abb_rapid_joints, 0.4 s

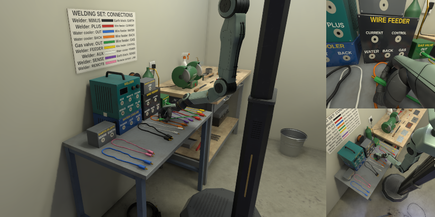R joints 29 -6 74 48 -34 -20, 525 -90 803, 30 46 -84, 86 -51 2, 9, tips 22 36 128, 24 76 131, 8 52 89, -13 48 79. Torso joints 836. Base. Camera -163 1213 1480, 43 -83 -37, -89 -46 0
MoveAbsJ [29.0,-5.5,73.9,47.6,-34.1,-19.5], vmax, fine, tool0;
g_MoveTo 9.0;
Set_thumb [22.4,36.0,128.5];
Set_index [23.8,76.0,130.6];
Set_middle [8.0,52.3,89.1];
Set_ring [-13.2,48.0,79.3];
Set_torso [836.0];
Set_base [0.0,0.0,0.0];

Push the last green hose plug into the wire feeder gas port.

MoveAbsJ [29.1,-5.5,73.6,48.2,-34.1,-20.0], vmax, fine, tool0;
g_MoveTo 2.5;
Set_thumb [22.4,39.5,128.1];
Set_index [24.9,68.3,129.8];
Set_middle [7.9,52.8,88.8];
Set_ring [-13.4,48.3,80.4];
Set_base [0.1,0.0,0.0];
